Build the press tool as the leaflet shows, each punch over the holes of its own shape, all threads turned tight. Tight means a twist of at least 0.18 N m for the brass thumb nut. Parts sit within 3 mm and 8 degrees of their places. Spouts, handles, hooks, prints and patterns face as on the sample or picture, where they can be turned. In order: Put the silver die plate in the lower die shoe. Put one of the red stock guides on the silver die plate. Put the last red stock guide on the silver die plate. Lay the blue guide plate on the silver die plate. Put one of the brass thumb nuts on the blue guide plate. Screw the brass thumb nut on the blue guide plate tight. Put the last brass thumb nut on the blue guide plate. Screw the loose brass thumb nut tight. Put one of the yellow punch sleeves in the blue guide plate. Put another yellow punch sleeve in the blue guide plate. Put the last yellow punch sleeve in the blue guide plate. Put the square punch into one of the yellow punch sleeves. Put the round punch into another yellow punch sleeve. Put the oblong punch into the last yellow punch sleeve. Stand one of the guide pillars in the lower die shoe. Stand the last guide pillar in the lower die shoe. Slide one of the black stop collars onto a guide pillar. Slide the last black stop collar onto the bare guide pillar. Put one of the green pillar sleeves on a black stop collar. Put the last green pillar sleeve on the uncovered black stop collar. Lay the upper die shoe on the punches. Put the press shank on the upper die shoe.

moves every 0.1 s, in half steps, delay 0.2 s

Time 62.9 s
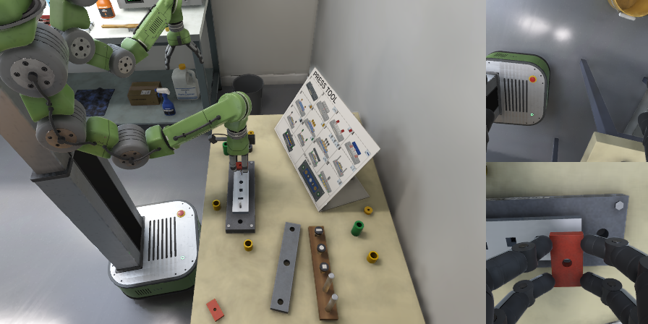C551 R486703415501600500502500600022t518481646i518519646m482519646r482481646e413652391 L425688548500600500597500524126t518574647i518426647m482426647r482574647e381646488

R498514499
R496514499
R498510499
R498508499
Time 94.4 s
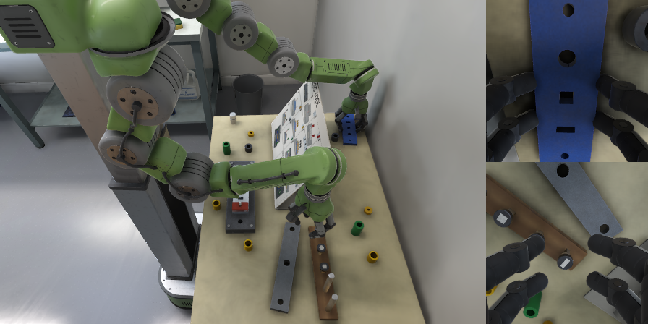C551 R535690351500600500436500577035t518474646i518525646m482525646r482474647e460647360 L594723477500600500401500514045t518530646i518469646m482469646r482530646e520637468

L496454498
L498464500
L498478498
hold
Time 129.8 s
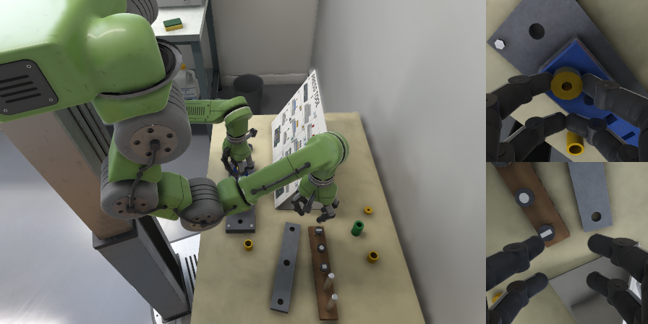C551 R538690361500600500411500546035t518474646i518525646m482525646r482474647e467648341 L483708412494600496564500423019t518517646i518482646m482493642r482506642e413651436

L499500515500612500500
L503500515500612500500i500517494
L506500514500608500500
L508500511500596500500i500515495r500497499
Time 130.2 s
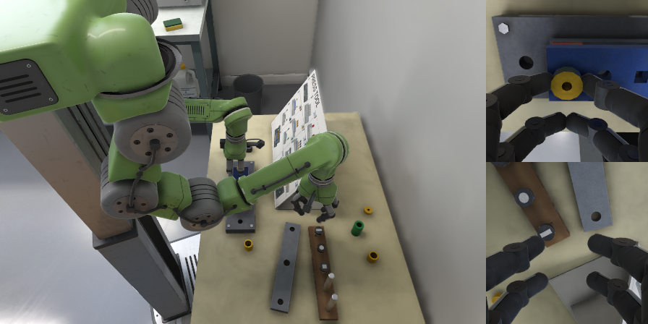C551 R538690361500600500411500546035t518474646i518525646m482525646r482474647e467648341 L482708416493600501486500401019t518517646i518482646m482493643r482506642e413647437

L507500508500580500500m500502499r500498499
L504500505500546500500t500491496i500513495m500501499r500499499
L502500501500516500500t500492497
Li500512496e497478501
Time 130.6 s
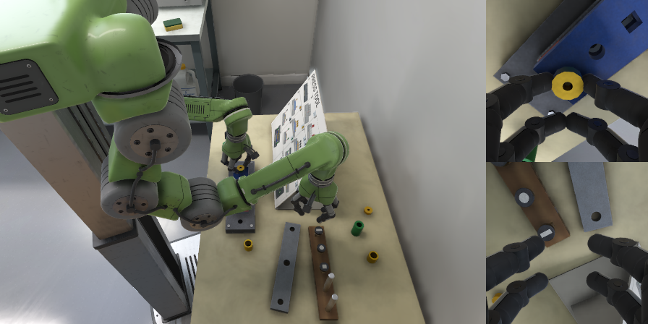C551 R538690361500600500411500546035t518474646i518525646m482525646r482474647e467648341 L483708419495600505422500438019t518518646i518483646m482493643r482506643e413645436

Lt500489496i500516494m500504499r500496499e497478501
Lt500487495i500518492m500506497r500494497
Li500519492m500507497r500493497
Lt500490497i500514495m500505498r500495498
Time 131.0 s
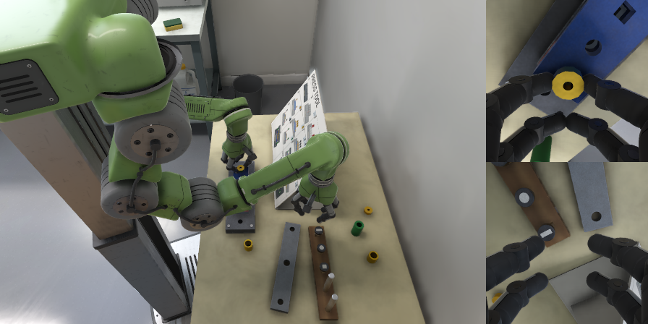C551 R538690361500600500411500546035t518474646i518525646m482525646r482474647e467648341 L484708419495600506420500440019t518518646i518483646m482493643r482506642e413643436

L499498497t500497499i500505499m500501500r500499500
L499496497t500501500i500499500m500499500r500501500
Lt500501500i500499500m500498500r500502500
L498498499501496498500t500502500i500498500m500498500r500502500
L497498496501476498500t500502500i500498500m500497500r500503500
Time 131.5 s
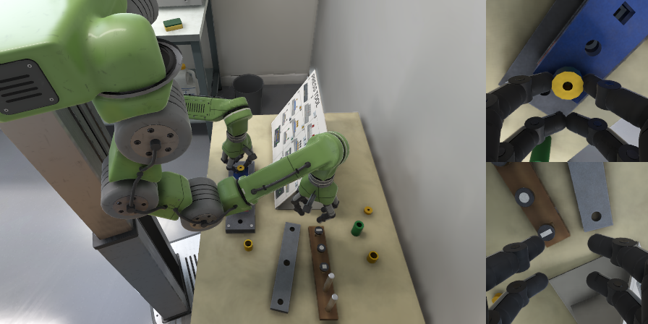C551 R538690361500600500411500546035t518474646i518525646m482525646r482474647e467648341 L484708419495600506420500440022t518519647i518481647m482492643r482507643e413642436

L494500495500452500500t500505499i500495499m500492501r500508501
L491500491500422500500t500504500i500496500m500489503r500512503
L491500486500396500500t500502500m500489503r500512503
L495500484498386499500m500492502
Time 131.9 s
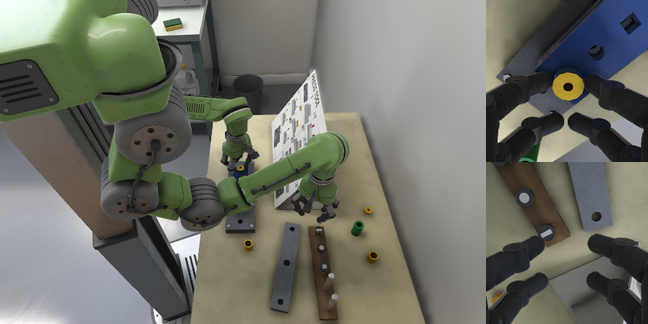C551 R538690361500600500411500546035t518474646i518525646m482525646r482474647e467648341 L483708418494600505438500421029t518523646i518478646m482487643r482512643e413644437

L497500485500386500500m500495501r500505501
L499500484500384500500m500497501r500503501
L504500484500384500500
L507500486500384500500
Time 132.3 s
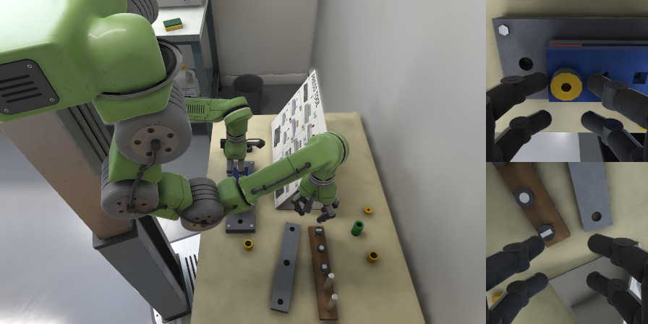C551 R538690361500600500411500546035t518474646i518525646m482525646r482474647e467648341 L482708415493600500507500400032t518524646i518476647m482478646r482521646e413647436

L510500489500384500500
L511500492500384500500
L513500493500384500500
L515500497500384500500
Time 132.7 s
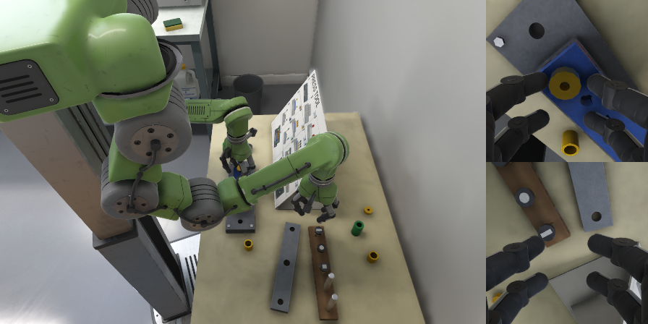C551 R538690361500600500411500546035t518474646i518525646m482525646r482474647e467648341 L484708411496600494587500451032t518524646i518476647m482477646r482523646e413651436

L515498501500384500500
L513498505500384500500
L511500508500384500500
L510500512500384500500
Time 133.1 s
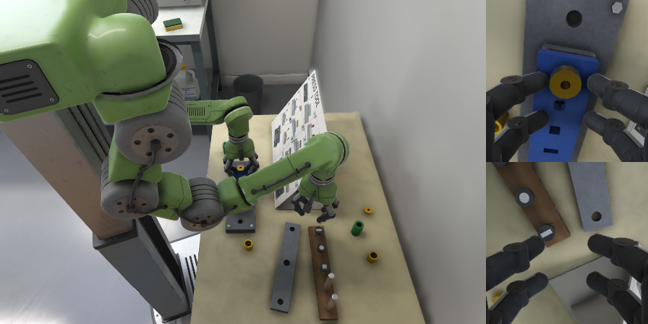C551 R538690361500600500411500546035t518474646i518525646m482525646r482474647e467648341 L488708411501600493597500525032t518524646i518476647m482477646r482523646e413654436

L509498514500384500500
L503500515500384500500
L502500514500384500500
L497500514502384501500
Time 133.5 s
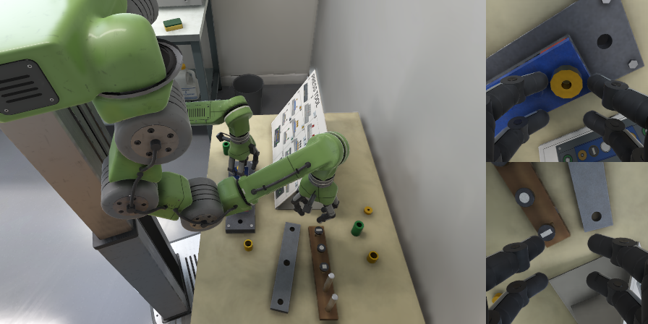C551 R538690361500600500411500546035t518474646i518525646m482525646r482474647e467648341 L490708413506600497543500590032t518524646i518476647m482477646r482523646e413656436

L494498515502384501500
L490500515500384500500
L489500512501384498500
L486500509500384500500
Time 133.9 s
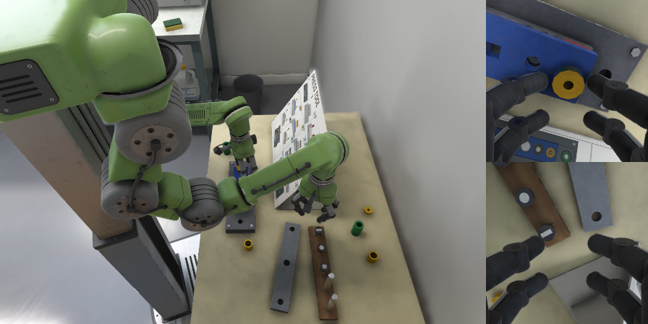C551 R539690361500600500411500546035t518474646i518525646m482525646r482474647e467648341 L490708417506600503459500591032t518524646i518476647m482477646r482523646e413658436

L483498507500386500500
L485498503500398500500
L487500500500416500500
L491500500500452500500
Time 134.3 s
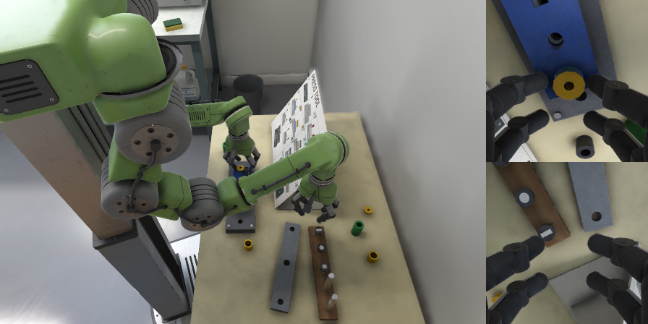C551 R538690361500600500411500546035t518474646i518525646m482525646r482474647e467648341 L487708419502600507404500527032t518524646i518476647m482477646r482523646e413659436

L496500500500484500500
hold
hold
L500498500500508500500t500498500i500503500m500503500r500498500
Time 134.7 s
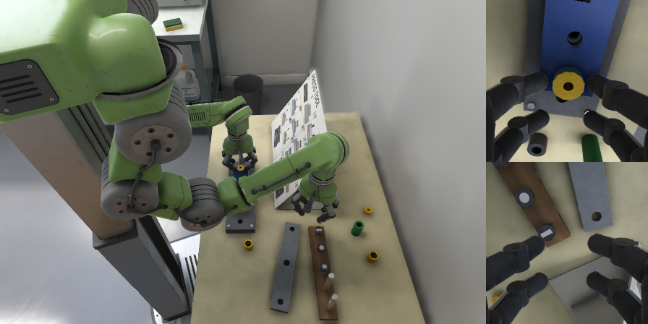C551 R539690361500600500411500546035t518474646i518525646m482525646r482474647e467648341 L486708419499600507401500487032t518524646i518476647m482477646r482523646e414659436

L502498501500516500500t500495500i500505500m500505500r500496500
L502498501500522500500i500505500r500496500
L503500499500528500500t500495500i500505500m500505500r500496500
L505500498500548500500t501500500i500504500m500504500r500496500
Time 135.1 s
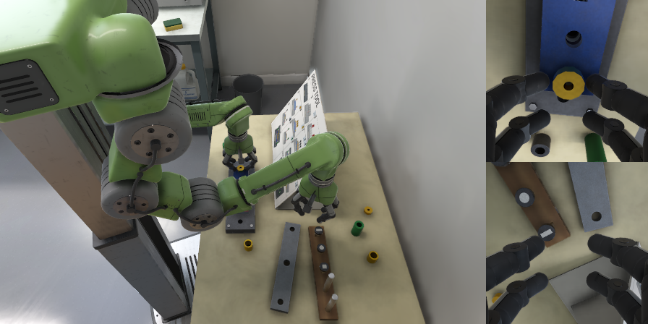C551 R539690361500600500411500546035t518474646i518525646m482525646r482474647e467648341 L486708420499600507400500493028t518522646i518478647m482479647r482522646e414659436

L508500497500572500500t500495498i500508497m500507497r500493497
L511500497501592498500t500487495i500518492m500517493r500483493
L511500492500604500500t500479491i500527486m500525487r500475488
L510500489500608500500i500527487
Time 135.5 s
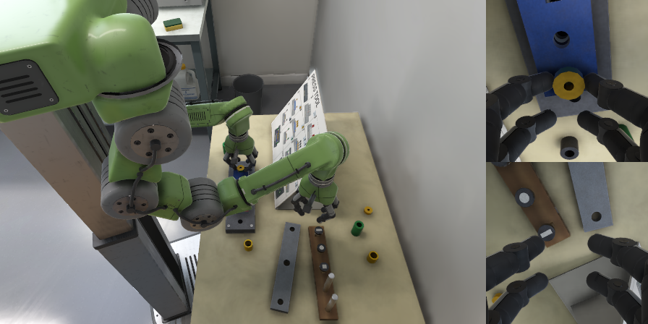C551 R538690361500600500411500546035t518474646i518525646m482525646r482474647e467648341 L488708419502600507404500529022t519520647i518482647m482484646r482516646e414659436

L508500489500610500500t500479491i500528487r500485493
L505498487498610499500i500527487m500514493
L503500486498612499500t500481492i500527488m500514494r500487494
L501500485500610500500i500526488m500513494
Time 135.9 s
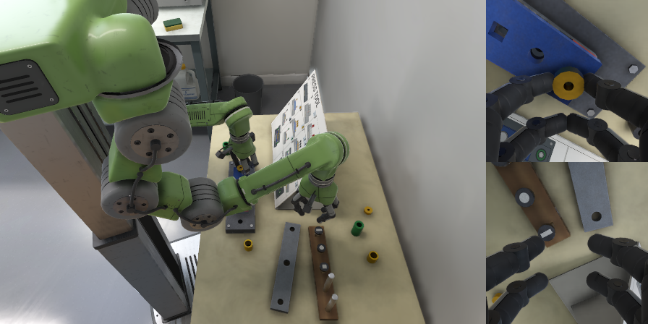C551 R538690361500600500411500546035t518474646i518525646m482525646r482474647e467648341 L490708417506600503464500593018t519518646i518483646m482495641r482506641e413658436

L497498485500610500500t500483493i500525489m500512495r500489495
L494500486500610500500t499484494i501523490m500510495r500490496
L491500486501610498500t499485494i501522491m500509496r500492496
L489500490500610500500t499486495i501521492m500508497r500493497
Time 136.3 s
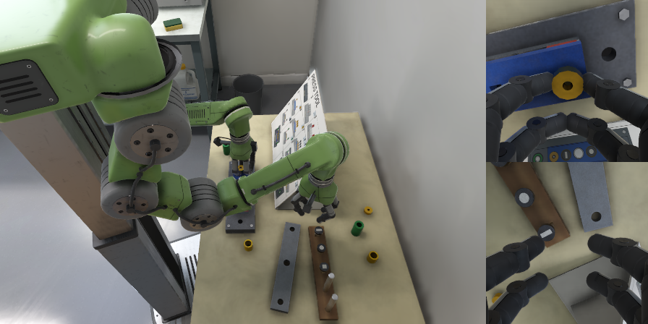C551 R538690361500600500411500546035t518474646i518525646m482525646r482474647e467648341 L490708414506600498535500594018t519517646i518483646m482495642r482506642e413657436

L489500492500610500500t500488495i501520492m500506497r500494497
L487500495498610499500t500488496i501519493m500505498r500495498
L486500497498612499500t500490496i501517493m500504498r500496498
L484500501500612500500t500491497i501516494m500503499r500497499
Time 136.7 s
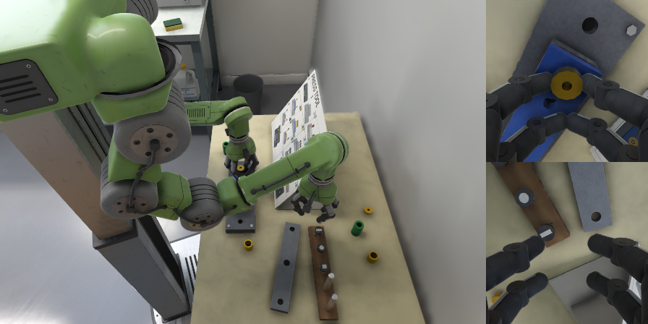C551 R538690361500600500411500546035t518474646i518525646m482525646r482474647e467648341 L488708411502600494593500537019t518517646i518482647m482494643r482506642e413655436

L485500503500610500500t500492497i501515494m500502499r500498499
L487500507500610500500i501515495m500501500r500499500
L488500510500610500500t500493497i501514495
L490500511500610500500t500493498i501514496m500501500r500499500
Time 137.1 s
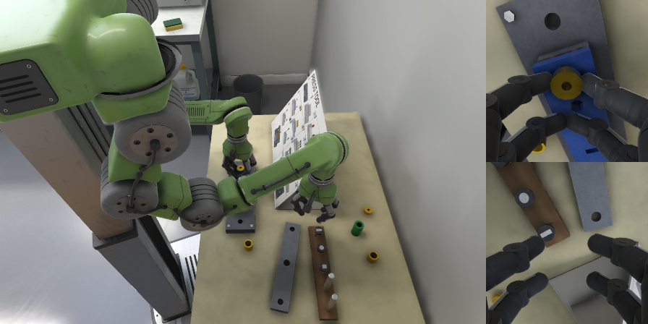C551 R538690361500600500411500546035t518474646i518525646m482525646r482474647e467648341 L484708411497600494590500456019t519517646i518482647m482494643r482507643e413653436

L494500512500612500500t500493498i501514496r500499500
L497500514500612500500i501514495m500501499
L499500515500610500500t500494498i501513496m500500499r500500499
L502500514500610500500t500495498i501511496m500498500r500501500
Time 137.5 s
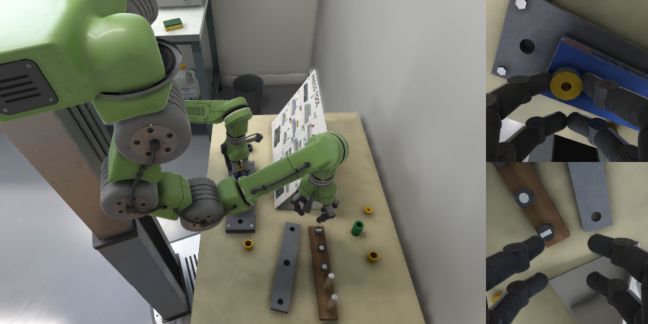C551 R538690361500600500411500546035t518474646i518525646m482525646r482474647e467648341 L482708414493600499518500402020t518517646i518481647m482493643r482508643e413649436

L504500513500608500500i501510497r500502501
L508500511500596500500i501511496
L507500508500578500500t500492497i501514495m500502499r500498499
L504500505500546500500t500491497i501515495m500504499r500496498
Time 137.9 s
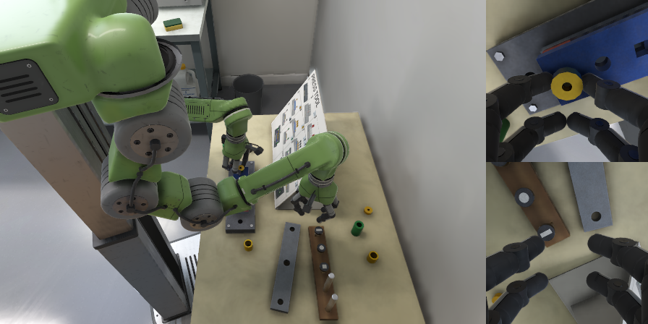C551 R538690361500600500411500546035t518474646i518525646m482525646r482474647e467648341 L482708417494600504449500414020t518518647i518482647m482492643r482508643e413646437

L500500500500516500500t500490496i501516494m500505498r500495497
Li501516494
Li501515495m500503499r500497499
Lt500493497i501511496m500502499r500498499
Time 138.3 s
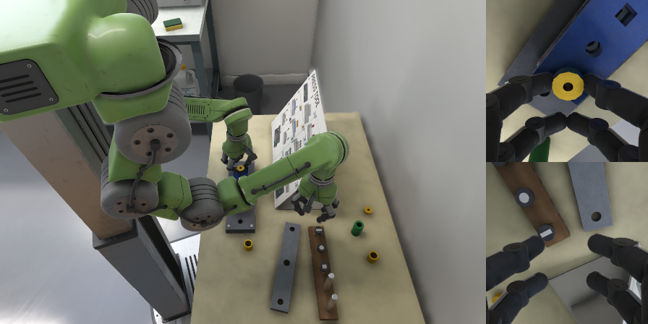C551 R538690361500600500411500546035t518474646i518525646m482525646r482474647e467648341 L484708419495600506421500439020t518518646i518483646m482494643r482507643e413645436

L498498499t500498499i500504499m500501500r500499500
L500496500t500501500i500499500m500499500r500501500
Lt500501500i500499500m500498500
L499498497500496500500t500501500i500498500m500498500r500502500
L496498495501478498500t500502500i500498500m500497500r500503500
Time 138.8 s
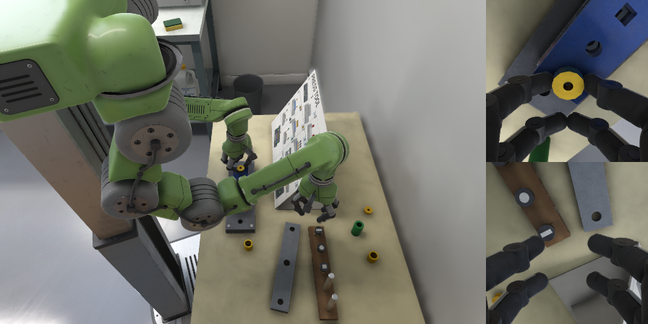C551 R538690361500600500411500546035t518474646i518525646m482525646r482474647e467648341 L484708419495600505421500439022t518520647i518481647m482493643r482508643e413645436

L494500495501452498500t500505500i500495500m500492501r500508501
L491500491500420500500t500504500m500488502r500511502
L490500488500396500500t500502500i500497500m500488503r500511503
Re500502500 L494500486500388500500m500491503r500508503e500496500
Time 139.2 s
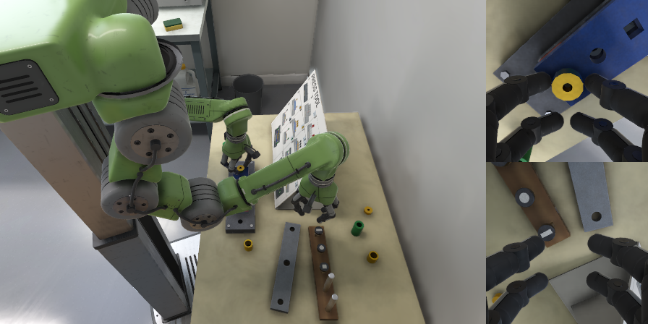C551 R538690361500600500411500546035t518474646i518525646m482525646r482474647e467648341 L483708418495600505439500421029t518523647i518478647m482488643r482513643e413646437

L498500483500384500500r500505502
L499500484500384500500m500497501
L504500484498384499500r500502500
L507500486498384499500
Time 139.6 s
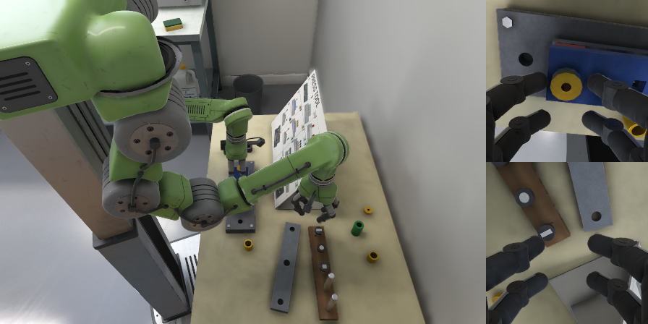C551 R538690361500600500411500546035t518474646i518525646m482525646r482474647e467648341 L482708414493600499520501402032t518524647i518476647m482478646r482522647e413646436

L510500489500384500500
L514500491500384500500
L514498494500384500500
L514498498500384500500
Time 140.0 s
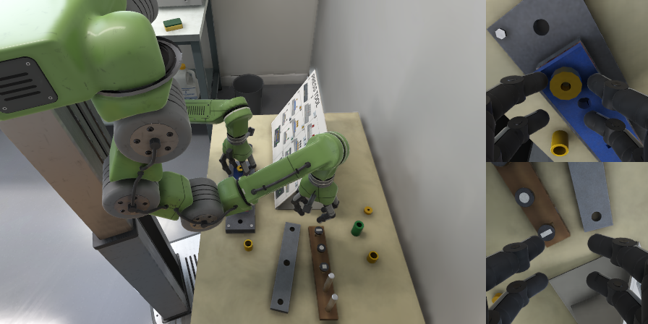C551 R538690361500600500411500546035t518474646i518525646m482525646r482474647e467648341 L485708411497600493592500462032t518524647i518476647m482477647r482524646e413651436

L512500502500384500500
L513500505500384500500
L512500506500384500500
L510500512500384500500
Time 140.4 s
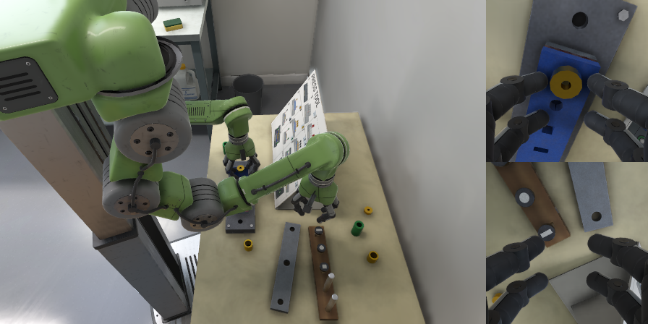C551 R539690361500600500411500546035t518474646i518525646m482525646r482474647e467648341 L488708411503600493593500536032t518524647i518476647m482477647r482524646e413653436

L507498513500384500500
L503498515500384500500
L501500516500384500500
L498500517500384500500
